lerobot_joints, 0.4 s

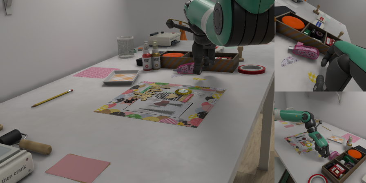R joints 14 11 83 -21 -62 41, 665 -193 771, 6 4 -100, 64 -76 1, 16, tips 24 33 133, 26 84 135, 8 54 93. Camera -298 320 1079, 91 -25 -32, -29 -96 -6
{"j1.pos": 14.2, "j2.pos": 11.2, "j3.pos": 83.0, "j4.pos": -20.6, "j5.pos": -62.0, "j6.pos": 41.5, "grip.pos": 14, "thumb_x.pos": 24.3, "thumb_y.pos": 32.6, "thumb_z.pos": 132.7, "index_x.pos": 25.8, "index_y.pos": 83.8, "index_z.pos": 135.2, "middle_x.pos": 8.3, "middle_y.pos": 54.4, "middle_z.pos": 92.9}

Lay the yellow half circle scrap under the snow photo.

{"j1.pos": 13.2, "j2.pos": 8.9, "j3.pos": 85.1, "j4.pos": -20.7, "j5.pos": -61.2, "j6.pos": 54.5, "grip.pos": 14, "thumb_x.pos": 24.3, "thumb_y.pos": 32.5, "thumb_z.pos": 132.7, "index_x.pos": 25.3, "index_y.pos": 83.8, "index_z.pos": 135.2, "middle_x.pos": 8.3, "middle_y.pos": 54.4, "middle_z.pos": 93.7}
